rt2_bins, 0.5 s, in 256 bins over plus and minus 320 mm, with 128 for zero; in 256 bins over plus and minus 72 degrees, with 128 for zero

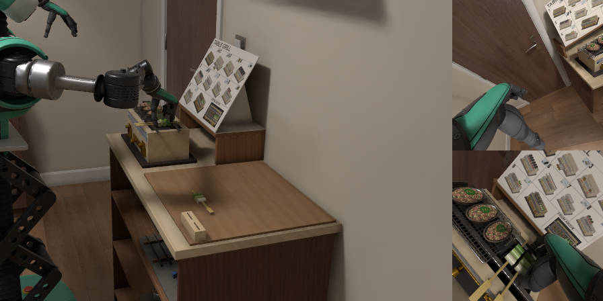R 548 -89 958, -1 1 -100, 99 12 -1, 31, tips 15 15 124, 15 78 125, 6 45 63, -10 43 56, -22 42 51. L 364 497 1188, 0 0 -100, -100 0 0, 96, tips 15 12 123, 21 -106 124, 4 -106 125, -13 -107 122, -28 -104 102. Base. Camera -258 -1741 1525, 51 79 -34, 85 -53 5

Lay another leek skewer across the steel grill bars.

0 128 128 128 128 128 128 164 128 123 128 128 133 129 128 128 128 128 128 128 128 128 128 128 128 128 128 128 128 0 128 128 128 128 128 128 128 128 128 128 128 128 128 128 128 128 128 128
